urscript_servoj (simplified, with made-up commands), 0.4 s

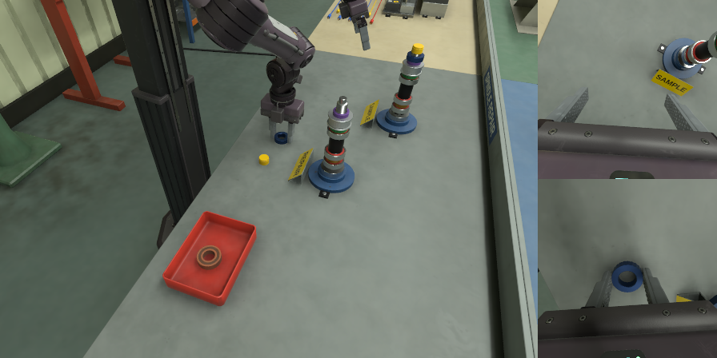R joints 55 1 -118 77 -54 -28 -109, 280 36 834, 0 0 -100, 100 9 0, 42. L joints -17 -1 9 122 50 -83 -29, 379 365 1020, 30 17 -94, 50 -87 0, 110. Torso joints 945. Base. Camera 648 -691 1477, -35 61 -71, 88 48 -1
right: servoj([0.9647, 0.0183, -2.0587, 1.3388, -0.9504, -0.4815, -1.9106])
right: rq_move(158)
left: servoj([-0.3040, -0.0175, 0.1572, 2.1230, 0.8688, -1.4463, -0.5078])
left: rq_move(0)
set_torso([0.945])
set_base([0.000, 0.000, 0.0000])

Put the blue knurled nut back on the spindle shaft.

right: servoj([0.9883, 0.0301, -2.0510, 1.3703, -0.9735, -0.4775, -1.9082])
right: rq_move(181)
left: servoj([-0.3040, -0.0158, 0.1555, 2.1229, 0.8697, -1.4467, -0.5063])
set_base([0.000, 0.000, 0.0002])
